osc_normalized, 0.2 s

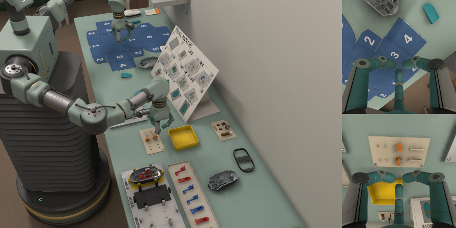R 598 -216 65, 0 0 -100, 17 99 0, 18, tips 0 -17 132, 14 8 133, -14 8 133. L 373 374 132, 0 0 -100, -8 -100 1, 14, tips 0 15 132, 13 -8 132, -13 -7 133. Base. Camera 634 -1257 1175, 1 72 -70, 100 0 1

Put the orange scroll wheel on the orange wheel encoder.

[-0.034, -0.013, -0.045, 0.000, 0.000, -0.031, 0.75, 0.000, 0.000, 0.000, 0.000, 0.000, 0.000, 0.000, 0.000, 0.000, 0.000, 0.000, 0.000, 0.000, 0.000, 0.000, 0.80, 0.000, 0.000, 0.000, 0.000, 0.000, 0.000, 0.000, 0.000, 0.000, 0.000, 0.000, 0.000]
